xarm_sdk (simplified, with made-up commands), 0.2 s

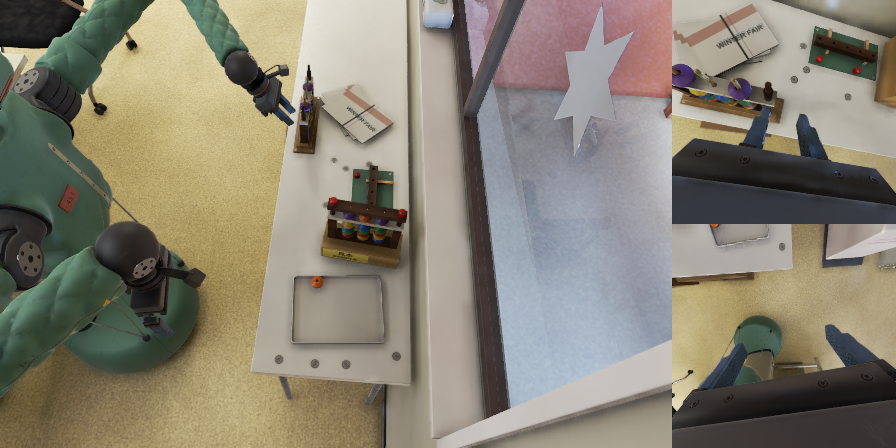R 470 -402 385, 0 0 -100, 0 -100 0, 110. L 716 240 167, 57 -9 -82, -16 -99 0, 37. Base. Camera 731 -736 1221, 7 49 -87, 99 -10 3
right.set_servo_cartesian([470.4, -401.8, 385.0, -180.0, 0.2, 0.0])
right.set_gripper_position(850)
left.set_servo_cartesian([716.2, 239.6, 167.1, 179.8, -35.1, -8.9])
left.set_gripper_position(288)
base.move(0.0, 0.0, 0.0)

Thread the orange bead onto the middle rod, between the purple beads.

right.set_servo_cartesian([470.7, -402.8, 384.4, -179.9, 0.2, 0.0])
left.set_servo_cartesian([722.1, 175.3, 160.4, 179.8, -35.1, -8.6])
base.move(0.0, 0.0, 0.1)
